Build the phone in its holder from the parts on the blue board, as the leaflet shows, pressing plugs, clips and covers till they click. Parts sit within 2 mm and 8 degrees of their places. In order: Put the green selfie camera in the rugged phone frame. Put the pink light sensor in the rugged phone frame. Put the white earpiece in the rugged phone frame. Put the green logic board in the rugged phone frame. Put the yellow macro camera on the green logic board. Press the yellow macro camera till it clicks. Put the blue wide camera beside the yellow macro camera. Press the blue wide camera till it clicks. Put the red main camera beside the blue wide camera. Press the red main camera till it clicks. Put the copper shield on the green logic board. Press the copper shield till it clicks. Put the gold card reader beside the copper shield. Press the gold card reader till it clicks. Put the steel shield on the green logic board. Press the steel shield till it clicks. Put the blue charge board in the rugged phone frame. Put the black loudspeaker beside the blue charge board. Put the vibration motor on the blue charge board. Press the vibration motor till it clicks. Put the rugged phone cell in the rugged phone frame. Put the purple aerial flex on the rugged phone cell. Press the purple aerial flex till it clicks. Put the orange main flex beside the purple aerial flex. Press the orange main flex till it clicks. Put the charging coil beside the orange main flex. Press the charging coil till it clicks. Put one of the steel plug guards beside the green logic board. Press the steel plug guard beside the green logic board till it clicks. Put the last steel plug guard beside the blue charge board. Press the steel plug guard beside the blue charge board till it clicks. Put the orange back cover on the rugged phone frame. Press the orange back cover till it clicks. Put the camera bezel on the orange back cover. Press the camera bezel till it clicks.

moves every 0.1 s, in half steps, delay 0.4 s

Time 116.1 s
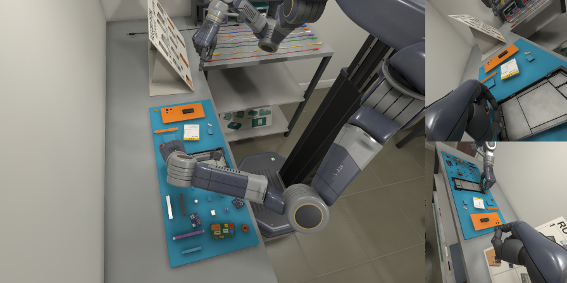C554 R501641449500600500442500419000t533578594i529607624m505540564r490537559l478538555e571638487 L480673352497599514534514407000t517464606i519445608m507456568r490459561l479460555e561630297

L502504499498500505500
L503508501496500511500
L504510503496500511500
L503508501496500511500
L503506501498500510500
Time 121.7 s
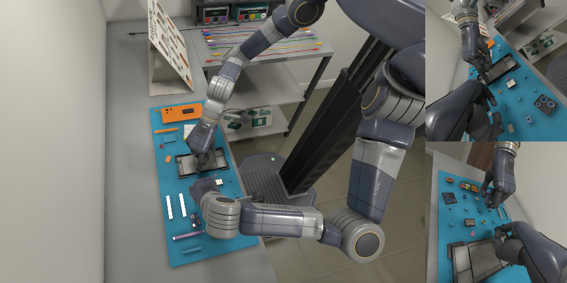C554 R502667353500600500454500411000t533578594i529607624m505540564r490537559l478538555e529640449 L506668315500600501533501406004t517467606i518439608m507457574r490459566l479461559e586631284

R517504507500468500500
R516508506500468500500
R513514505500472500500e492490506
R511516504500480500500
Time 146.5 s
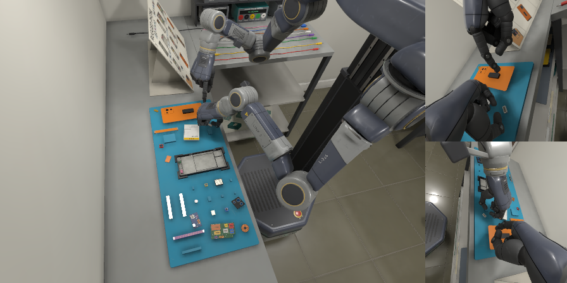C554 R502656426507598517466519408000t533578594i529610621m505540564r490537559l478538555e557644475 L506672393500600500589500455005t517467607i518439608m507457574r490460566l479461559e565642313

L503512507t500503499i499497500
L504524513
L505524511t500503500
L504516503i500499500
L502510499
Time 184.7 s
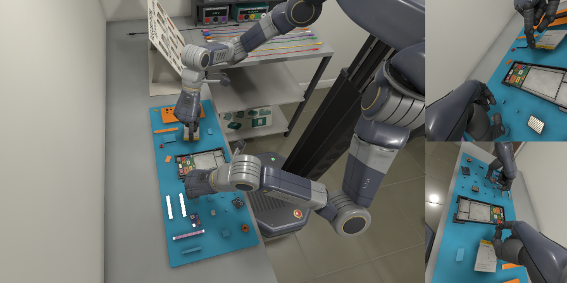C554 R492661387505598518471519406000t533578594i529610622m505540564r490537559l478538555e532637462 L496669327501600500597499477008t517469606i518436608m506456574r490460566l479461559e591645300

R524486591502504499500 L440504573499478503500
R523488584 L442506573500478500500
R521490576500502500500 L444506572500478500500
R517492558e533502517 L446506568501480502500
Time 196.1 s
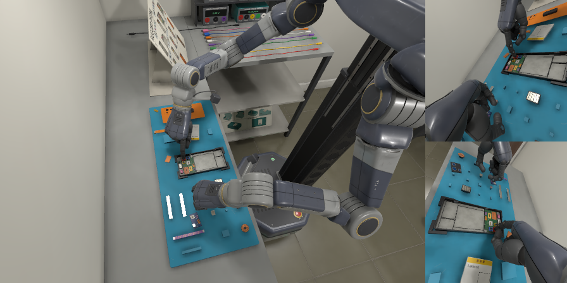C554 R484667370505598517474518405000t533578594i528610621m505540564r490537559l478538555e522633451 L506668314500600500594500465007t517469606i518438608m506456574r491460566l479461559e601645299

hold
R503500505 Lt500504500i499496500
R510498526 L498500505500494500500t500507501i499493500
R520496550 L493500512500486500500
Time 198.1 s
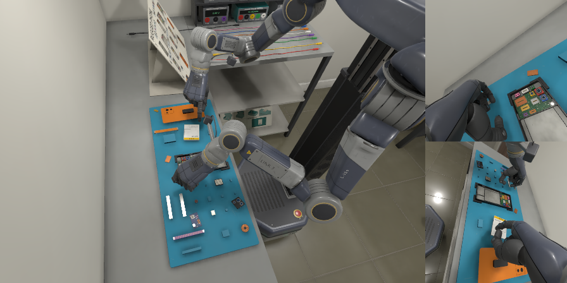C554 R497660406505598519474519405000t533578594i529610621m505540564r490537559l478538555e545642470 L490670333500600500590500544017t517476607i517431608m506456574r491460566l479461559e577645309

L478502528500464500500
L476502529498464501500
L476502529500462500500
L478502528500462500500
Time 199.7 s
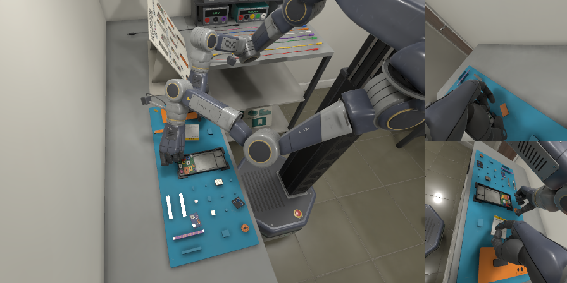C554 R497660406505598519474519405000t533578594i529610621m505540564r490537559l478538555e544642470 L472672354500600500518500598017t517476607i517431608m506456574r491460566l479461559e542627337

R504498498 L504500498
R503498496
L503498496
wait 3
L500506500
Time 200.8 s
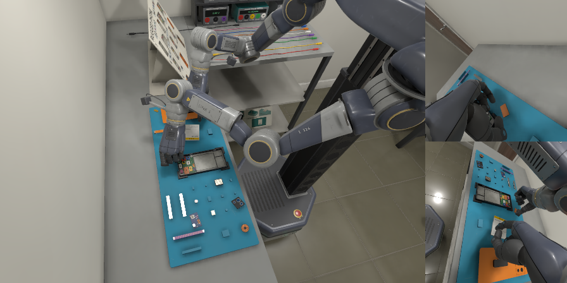C554 R497660406505598519474519405000t533578594i529610621m505540564r490537559l478538555e544642470 L472673354500600500518500598017t517476607i517431608m506456574r491460566l479461559e542628337

L500510500
L502508499
L504506498
hold
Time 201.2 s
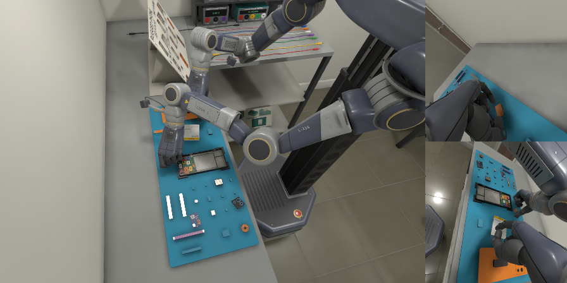C554 R497660406505598519474519405000t533578594i529610621m505540564r490537559l478538555e544642470 L471677354501600500518500598017t517476607i517431608m506456574r491460566l479461559e542627339

hold
Lt500496500i500504500
Lt500495500i501505500
Li501505500
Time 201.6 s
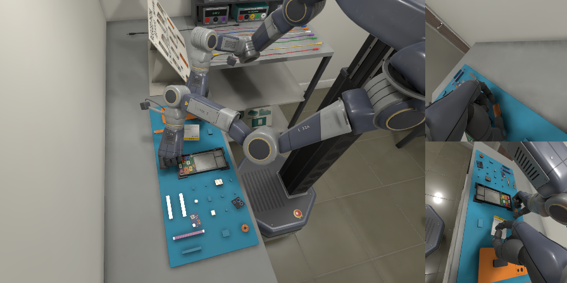C554 R497660406505598519474519405000t533578594i529610621m505540564r490537559l478538555e544642470 L471678354500600500518500598017t517476607i517431608m506456574r491460566l479461559e542627339

Lt500497500i501505500
Lt500502500i500501500
Lt500501499i500503499m500500499r500499498l500500499
Lm500500497r500500497l500500498
Lt500498499i500503499
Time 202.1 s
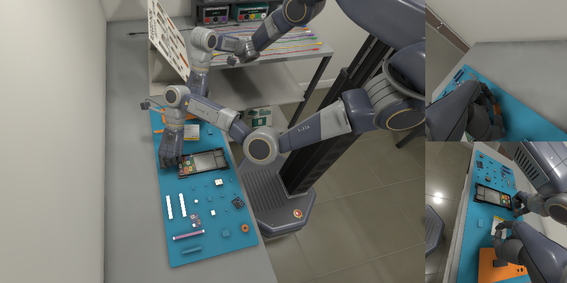C554 R497660406505598519474519405000t533578594i529610621m505540564r490537559l478538555e544642470 L471678354500600500518500598011t517472607i518435608m506456574r491460566l479461559e542627339

Lm500500497r500500497l500500498
L502494499m500500497l500499498
L502486499
L502478499r499499498
L503474496
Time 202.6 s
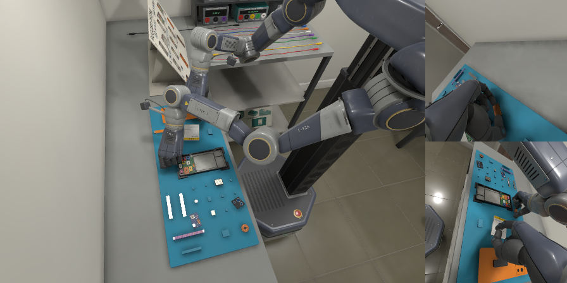C554 R497660406505598519474519405000t533578594i529610621m505540564r490537559l478538555e544642470 L471678354500600500518500598012t517473607i518436608m506456571r491460564l479461557e542627339

L502480499501508502500
L502492499500518500500e504504480
L500500500500526500500
L500500500500532500500
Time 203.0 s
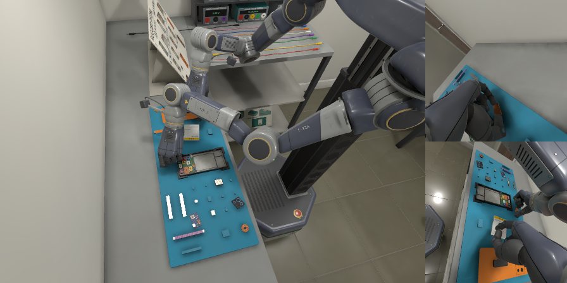C554 R497660406505598519474519405000t533578594i529610621m505540564r490537559l478538555e544642470 L471675354500600500518500598011t518473607i517436608m506456569r490459561l479460556e541627338

L499498503500536500500
L501500502500536500500
L498500501501536502500
L499502503501536502500
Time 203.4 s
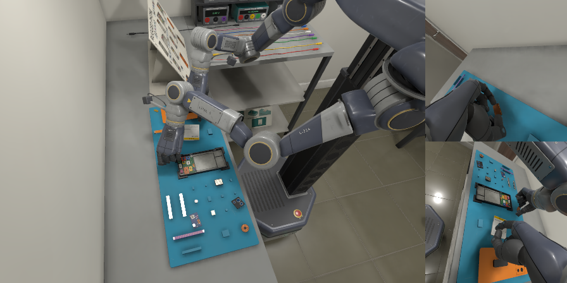C554 R497660406505598519474519405000t533578594i529610621m505540564r490537559l478538555e544642470 L470673354500600500529500596011t518473607i517436608m506456569r490459561l479460555e542628335

L501500502500530500500
L500502500500522500500
hold
hold
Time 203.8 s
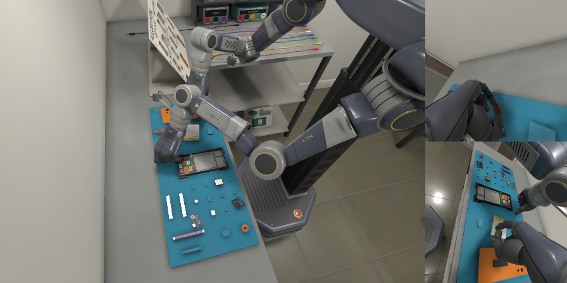C554 R497660406505598519474519405000t533578594i529610621m505540564r490537559l478538555e544642470 L470673355500600500557500582011t518473607i517436608m506456569r490459561l478460555e547633328

hold
L504504498501502502500
L504512498
L504514498501502502500
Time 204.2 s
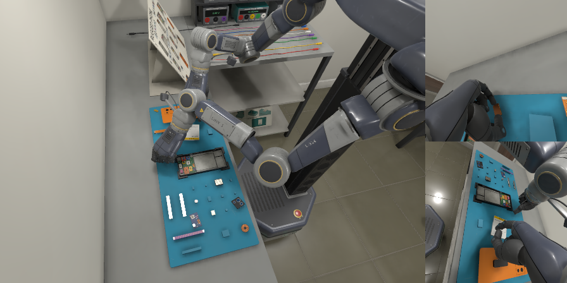C554 R497660406505598519474519405000t533578594i529610621m505540564r490537559l478538555e544642470 L469674355500600500567500574011t518473607i517436608m506456569r490459561l478460555e549634326

L502512499
L502510499501502502500
L502508499
L501502497501500502500
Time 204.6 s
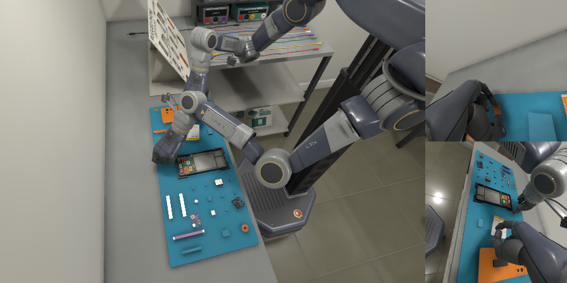C554 R497660406505598519474519405000t533578594i529610621m505540564r490537559l478538555e544642470 L469676355499600500568500573011t518473607i517436608m506456569r490459561l478460555e550635326

hold
hold
hold
Li500502499
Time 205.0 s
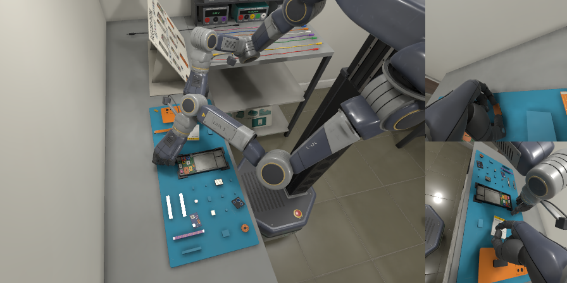C554 R497660406505598519474519405000t533578594i529610621m505540564r490537559l478538555e544642470 L469678355498600501569501573011t518472607i517436608m506456569r490459561l478460555e551636325

Lt501500500i500501500
Lt500502500i500498500
Lt500503500i500497500
hold
Lt499500500m500500503r500500502l500500502
L503496501m500500504
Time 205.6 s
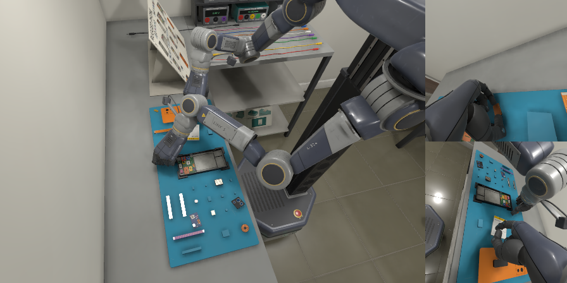C554 R497660406505598519474519405000t533578594i529610621m505540564r490537559l478538555e544642470 L469678355498600501569501573012t518473607i517436608m506456569r490459561l478460555e551636325

L503490501i500500499m500500504r500499503
L502482499m500500503r500500502l500500502
L504474498r500500502e490490494
L504476498500504500500
L501486497500510500500r500500501
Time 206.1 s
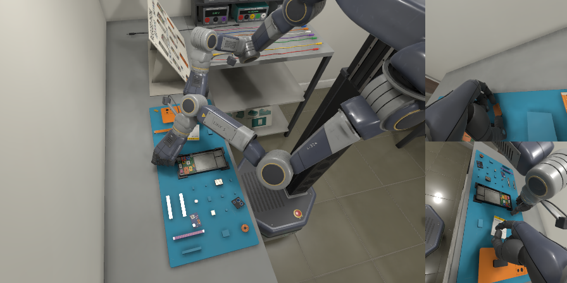C554 R497660406505598519474519405000t533578594i529610621m505540564r490537559l478538555e544642470 L469678355498600501569501573015t517474607i517433608m506456571r490459562l478460557e551636325

L501496497500516500500r500501501l501501501
L502498499500522500500
L501498497500528500500r500501501
L499498498500534500500
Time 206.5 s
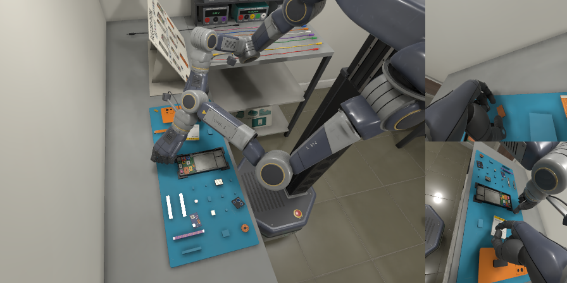C554 R497660406505598519474519405000t533578594i529610621m505540564r490537559l478538555e544642470 L469673355498600501570501571014t517474607i517433607m506456574r490459565l478460559e550634324

L501498497500536500500
L501498497500536500500
L501498497500536500500
L502498499500536500500e512500474
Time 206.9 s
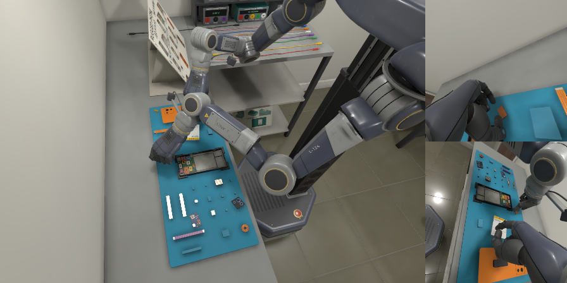C554 R497660406505598519474519405000t533578594i529610621m505540564r490537559l478538555e544642470 L469673355498600501580501560014t517474607i517433607m506456574r490460566l479461560e552636321

L502498499500536500500
L499496498501536502500
L499498498502534499500
L501498497500534500500
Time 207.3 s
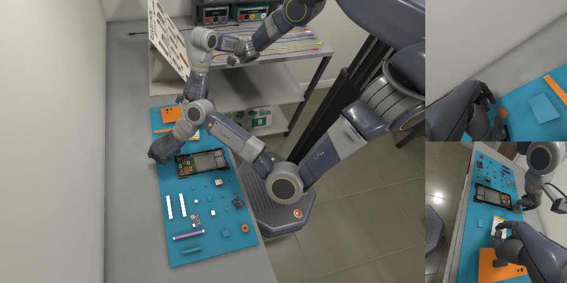C554 R497660406505598519474519405000t533578594i529610621m505540564r490537559l478538555e544642470 L469673354499600501593501536014t517474607i517433607m506456574r490460566l479461560e556637316

L501498497500536500500
L502498499500536500500
L499498498500536500500
L499498498500536500500e497484479
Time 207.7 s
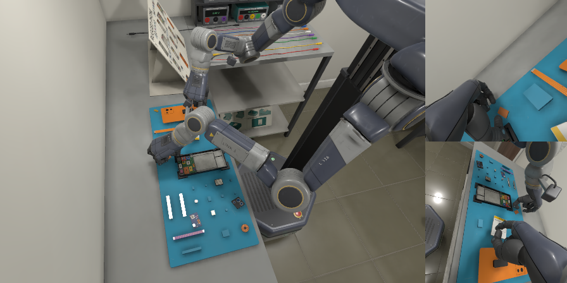C554 R497660406505598519474519405000t533578594i529610621m505540564r490537559l478538555e544642470 L468672354500600501600500506014t517474607i517433607m506456574r490460566l479461560e559637310

L500498500500536500500
L502498499500536500500
L502498499500536500500
L501498497500536500500
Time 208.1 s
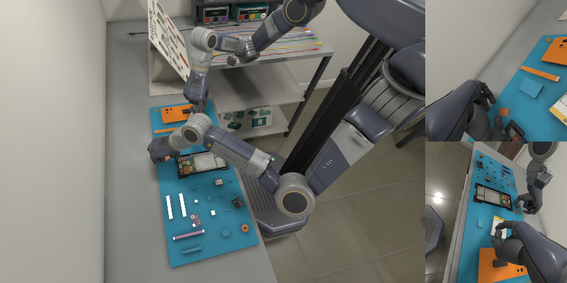C554 R497660406505598519474519405000t533578594i529610621m505540564r490537559l478538555e544642470 L468672354500600501598500479014t517474607i517433607m506456574r490460566l479461560e559635306

L502498499500534500500
L500498500501530502500
L500500500501526502500
L502498499500520500500
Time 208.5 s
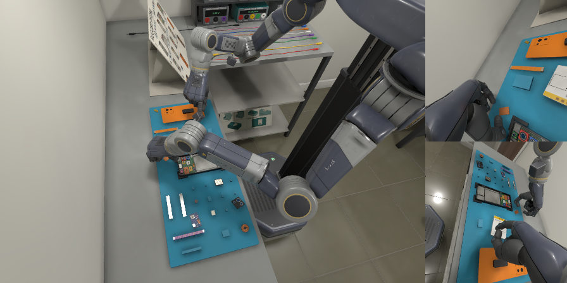C554 R497660406505598519474519405000t533578594i529610621m505540564r490537559l478538555e544642470 L468672354500600501590500456014t517474607i517433607m506456574r490460566l479461560e558632304

L502498499500512500500
hold
L503500501500502500500
hold
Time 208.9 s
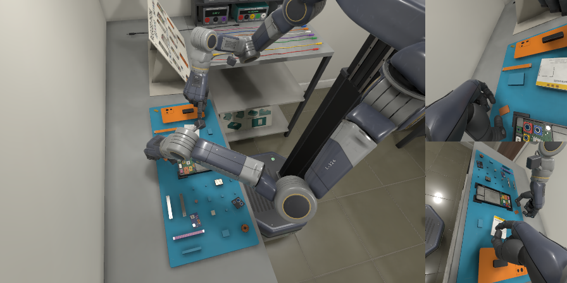C554 R497660406505598519474519405000t533578594i529610621m505540564r490537559l478538555e544642470 L468672354500600501576501435014t517474607i517433607m506456574r490460566l479461560e556630303

hold
L504506503498498501500t500498499i500501500
L507514505t500497499i500502499m500500498r500499498l500500498e500500500
L508516507t500499500i500501500m500500501r500499500l501500500
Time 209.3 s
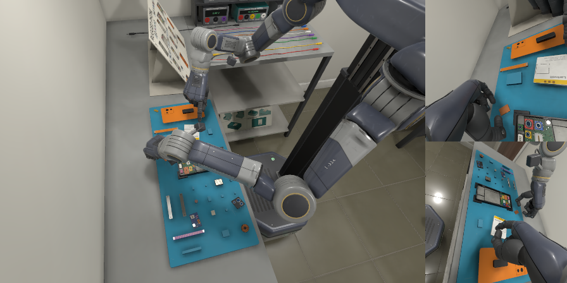C554 R497660406505598519474519405000t533578594i529610621m505540564r490537559l478538555e544642470 L468672354500600501574501432014t517474607i517433607m506456574r490460566l479461560e556629303

L504514505500498500500t500498499i500502499m500500499r500500499l500500499
L504516503m500500498r500500498l500499498
L503512501t501500500i500501500m500500501r500500501l500500501
L503508501t500499500i500501500m500500499r500500499l500500499
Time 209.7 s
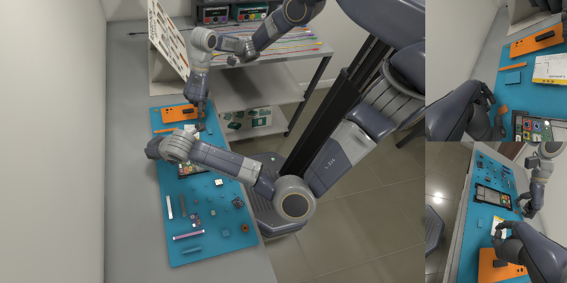C554 R497660406505598519474519405000t533578594i529610621m505540564r490537559l478538555e544641470 L468674355500600500574500433012t517472606i517434607m506456573r490460565l479461559e556630303

L503506501t500500501i500500501m500500502r500500502l500500502
Lt500498500i500502500m500500499r500500499l500500499
Lt500500501i500500501m500500502r500500502l500500501
L502498499r500500501
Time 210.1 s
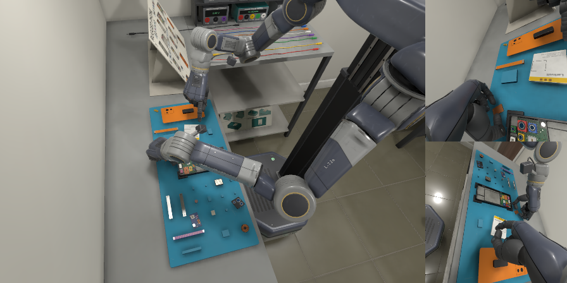C554 R497660406505598519474519405000t533578594i529610621m505540564r490537559l478538555e544641470 L468677355500600500574500433010t517471605i518435607m506456572r490460564l479461558e556631304

Lt500501500
Lt500496500i500504500
Lt500495500i500505500l501500500
hold
Li500505500
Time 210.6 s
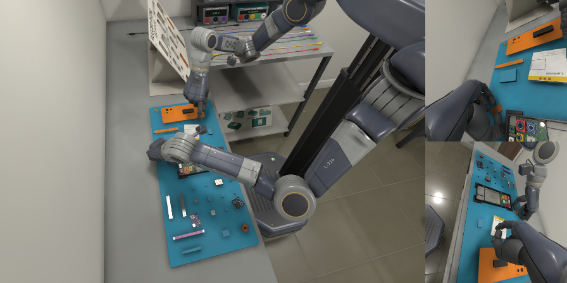C554 R497660406505598519474519405000t533578594i529610621m505540564r490537559l478538555e544641470 L469678355500600500574500433009t517470606i518436608m506457574r490460566l478461559e557631304

Lt500502499i500501499
Lt500501498i500502498m500500498r500500498l500500498
Lm500500497r500500497
Lt500498499i500503499m500500497l500500497
Li500502500m500500497r500500497
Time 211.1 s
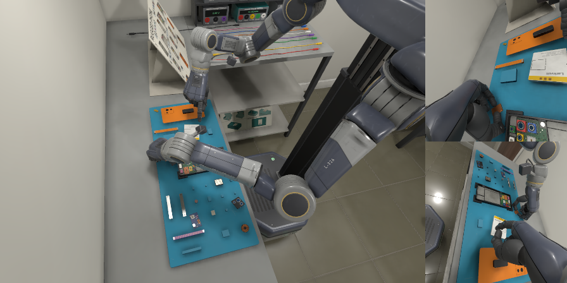C554 R497660406505598519474519405000t533578594i529610621m505540564r490537559l478538555e544641470 L468678355500600500574500433003t517467607i518440608m506457574r490460566l479461559e557631304

L503492501m500500497r500499498l500499498
L503486501r500499498
L502478499i501503499m500500498
L502474499500498500500
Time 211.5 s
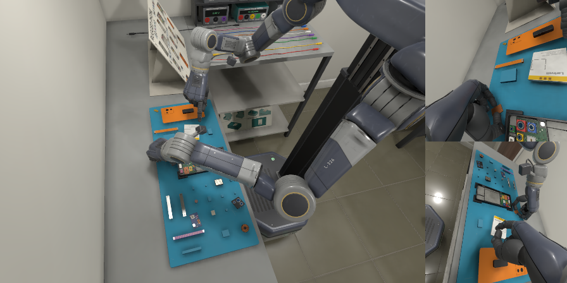C554 R497660406505598519474519405000t533578594i529610621m505540564r490537559l478538555e544641470 L468678355500600500574500433004t517468606i518440608m507456571r490460563l479461556e557631304

L505478496500494500500
L508486494500488500500
L514490491500480500500
L519492489500472500500
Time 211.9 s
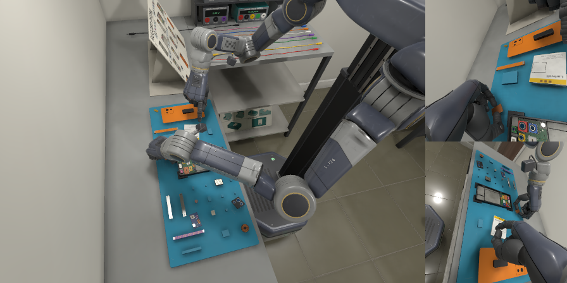C554 R497660406505598519474519405000t533578594i529610621m505540564r490537559l478538555e544641470 L469674355500600500575500434004t517467606i519440608m507456568r490459561l478460555e556630303

L523494487500468500500
L523494484501464502500
L525496483501462502500e530522499
L526496485500464500500
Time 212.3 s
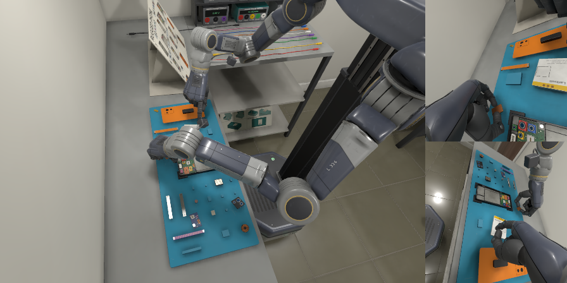C554 R497660406505598519474519405000t533578594i529610621m505540564r490537559l478538555e544641470 L471672353500600500584500445004t517467606i519440608m507456568r490459561l478460555e560632302

L524498486500464500500
L523500484499464503500
L523502484498464501500
L526502485500462500500
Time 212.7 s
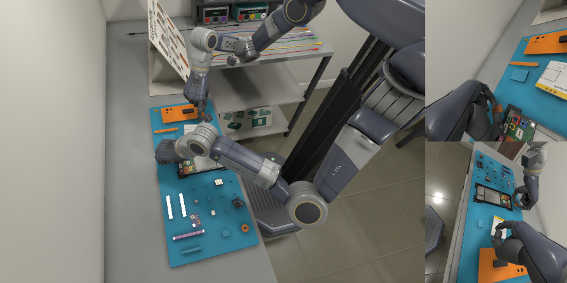C554 R497660406505598519474519405000t533578594i529610621m505540564r490537559l478538555e544642470 L476671350499600501595501470004t517467606i519440608m507456568r490459561l478460555e567637302

L524502486500462500500
L523504484498464501500
L522506485498468501500
L521508488498470501500
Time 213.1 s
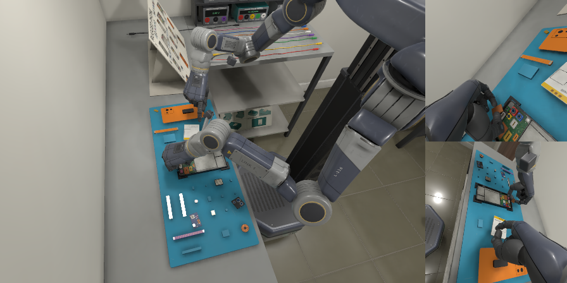C554 R497660406505598519474519405000t533578594i529610621m505540564r490537559l478538555e544642470 L481671347498600501600502498004t517467606i519440608m507456568r490459561l478460555e573643306

L518508491500476500500
L513506494500484500500
L507504497498492501500
hold
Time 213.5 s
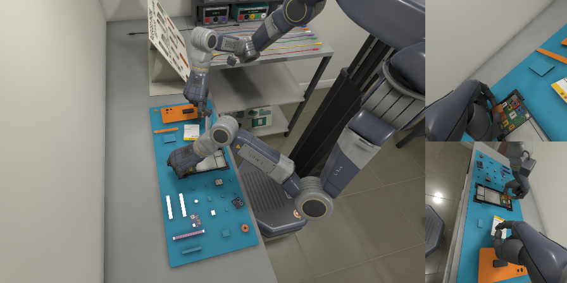C554 R497660406505598519474519405000t533578594i529610621m505540564r490537559l478538555e544642470 L485673343497600499597503523004t517467606i519440608m507456568r490459561l478460555e577646310

hold
hold
hold
L502502499502498504500t501499500i500503498
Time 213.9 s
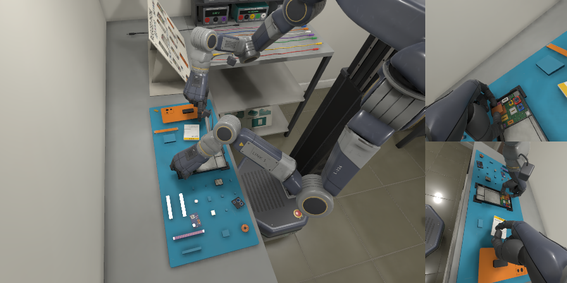C554 R497660406505598519474519405000t533578594i529610621m505540564r490537559l478538555e544642470 L487674343497600499595503531004t517467606i519440608m507456568r490459561l478460555e578647312

L502506499503498510500
L502508499503498512500
L504508498503496510500e523508507
L503506501502496508500e518506505
L503504501502498508500
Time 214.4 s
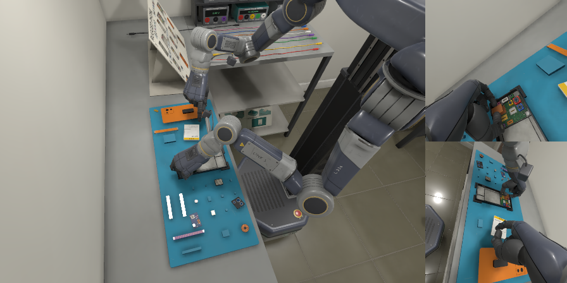C554 R497660406505598519474519405000t533578594i529610621m505540564r490537559l478538555e544642470 L487674343495600499595505531004t518467607i518441608m507456568r490459561l478460555e579648312

hold
L502500499
hold
L502500499
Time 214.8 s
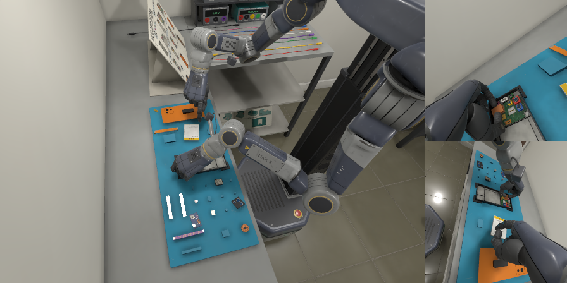C554 R497660406505598519474519405000t533578594i529610621m505540564r490537559l478538555e544642470 L487676343488599501594511533004t518468607i518441607m507456568r490459561l478460555e584650314

Li500502499
Lt500499500i500501500
Lt500501500i500499500
Lt500503500i500498500
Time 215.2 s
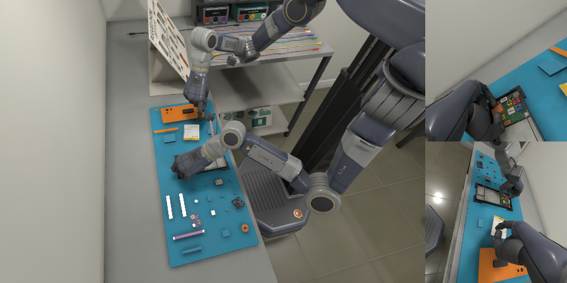C554 R497660406505598519474519405000t533578594i529610621m505540564r490537559l478538555e544642470 L487676343487599501593512534004t518468607i518441607m507456568r490459561l478460555e586650315

Li500497500
Lt500501500
hold
L502494499
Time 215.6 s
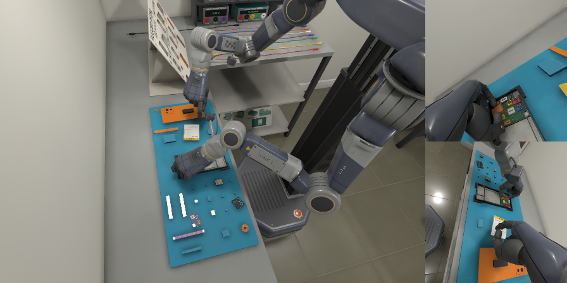C554 R497660406505598519474519405000t533578594i529610621m505540564r490537559l478538555e544642470 L487676343487599501593512534005t518469607i518440607m507456568r490459561l478460555e586650315

L502488499
L500480500i500499500m500500502r500500502l500500501
L502476499t499500500m500500504l500500502
L507482492499506498500m500500505r500501503
L514492482499512498500r500501503l500500502
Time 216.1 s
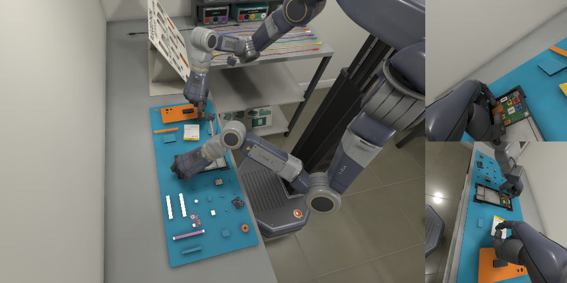C554 R497660406505598519474519405000t533578594i529610621m505540564r490537559l478538555e544642470 L487676342487599501593512534007t518470607i518438608m507456568r490459561l478460555e585650315

L521496470499518498500r500500502
R502500495 L526494465500526496500m500500501r500500502e534502488
R498500477 L531492458499530494500l500501501e533498482
R492502451 L533490453499532494500
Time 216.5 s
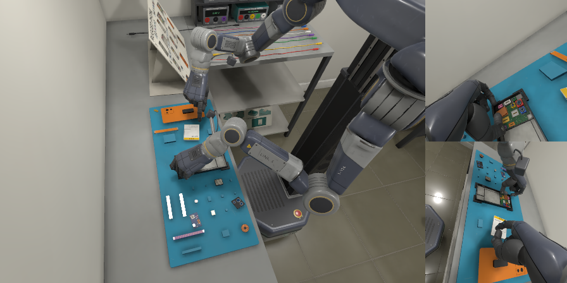C554 R497660406505598519474519405000t533578594i529610621m505540564r490537559l478538555e544642470 L487672341488599501595511531008t518469607i518437608m507457572r490460564l478460557e586650314

R485504423 L532492451499534494500
R483504404 L532494451497536495500l501500501
R481504396 L535492452497536493500
R481504396e437470444 L535492452497534493500
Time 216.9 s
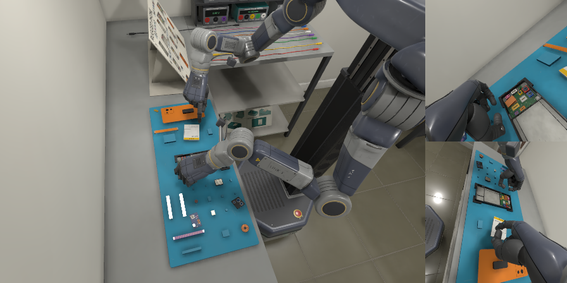C554 R496660402505598519474519405000t533578594i529610621m505540564r490537559l478538555e541641468 L493671333491600503599508512008t518470607i518437608m507457574r490460566l478460559e594650312

R479504397498502501500e442468439 L530492457497532495500
R481504400 L529492464498528496500
R484504417 L522494472498522496500
R488502439 L516496479498516496500
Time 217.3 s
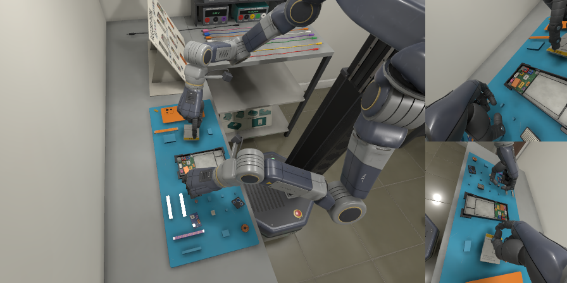C554 R493662384505598519474520405000t533578594i529610621m505540564r490537559l478538555e530637460 L499669324496600503599504489008t518470607i518437608m507457574r490460566l479461559e598649307

R494500470
R500500491 L504498500
hold
L501498502498500501500
